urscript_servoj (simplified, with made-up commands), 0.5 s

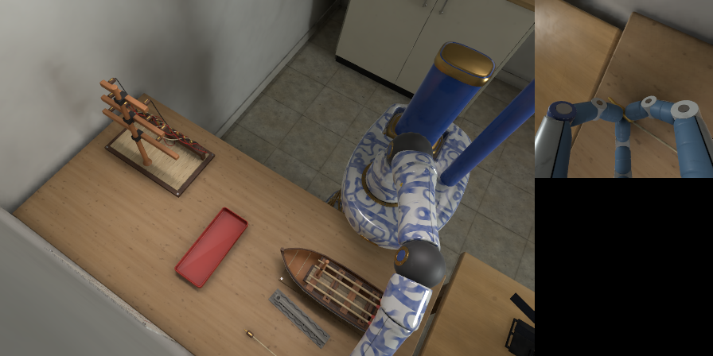R joints -22 69 -21 63 59 56 73, 652 238 26, 4 46 -89, -7 -88 -46, 6, tips 0 -10 131, 10 5 132, -10 4 132. Torso joints 591. Base. Camera 723 -69 1152, -42 -21 -88, -54 84 6
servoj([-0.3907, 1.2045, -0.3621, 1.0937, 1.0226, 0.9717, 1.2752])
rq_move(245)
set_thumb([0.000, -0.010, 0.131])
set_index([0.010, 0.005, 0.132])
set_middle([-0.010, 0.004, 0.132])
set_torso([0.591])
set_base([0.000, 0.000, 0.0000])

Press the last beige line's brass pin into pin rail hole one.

servoj([-0.3941, 1.1779, -0.3672, 1.1050, 1.0112, 0.9869, 1.2871])
rq_move(255)
set_thumb([0.000, -0.011, 0.132])
set_index([0.005, 0.003, 0.129])
set_middle([-0.004, 0.003, 0.129])
